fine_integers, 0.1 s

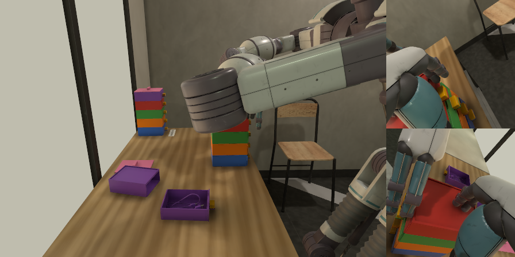R 416 -394 228, 0 2 -100, 32 95 1, 119, tips 21 -19 149, 30 135 151, 6 135 152. L 320 -280 206, 0 0 -100, -1 100 0, 119, tips 22 19 149, 30 -135 150, 6 -136 152. Base. Camera 540 757 509, 3 -95 -31, -100 -3 -3
41642,-39403,22840,-5159,-30917,-255,11900,2114,-1927,14902,2961,13505,15083,559,13546,15182,31978,-28022,20558,169,-31397,-73,11900,2181,1892,14888,2950,-13506,15046,595,-13553,15151,0,0,0

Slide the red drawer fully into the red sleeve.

41598,-39489,22565,-5129,-30838,3,11900,2102,-1914,14906,2965,13503,15085,578,13270,15292,32417,-28004,20536,213,-31408,-79,11900,2192,1853,14904,2951,-13554,15021,545,-13561,15146,1,-5,1
